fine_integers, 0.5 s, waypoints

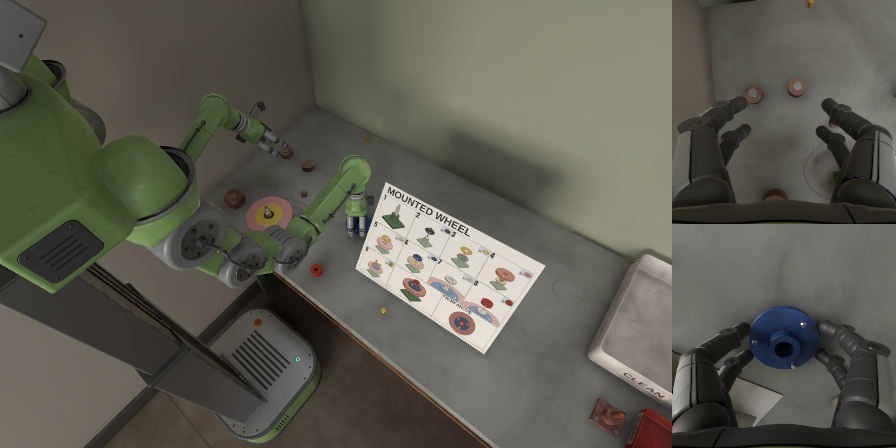R 540 -168 14, 0 0 -100, 82 57 0, 75, tips 18 -44 146, 18 47 146, -18 46 146, -18 -47 146. L 545 196 170, 55 -10 -83, -18 -98 0, 82, tips 19 49 146, 18 -49 147, -18 -49 147, -18 49 146. Base. Camera 21 -627 1017, 38 42 -82, 65 -76 -8
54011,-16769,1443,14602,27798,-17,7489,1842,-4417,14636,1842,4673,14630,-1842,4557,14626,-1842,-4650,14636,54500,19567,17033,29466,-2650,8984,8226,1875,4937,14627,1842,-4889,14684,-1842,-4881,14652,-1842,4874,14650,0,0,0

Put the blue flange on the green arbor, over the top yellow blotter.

53969,-16774,1357,14610,27807,-47,5176,1856,-747,13707,1842,-1101,12638,-1842,-1093,12550,-1842,1185,12547,54502,19551,17041,29467,-2650,8985,8253,1874,4953,14626,1842,-4924,14683,-1842,-4916,14651,-1842,4886,14649,17,-1,0
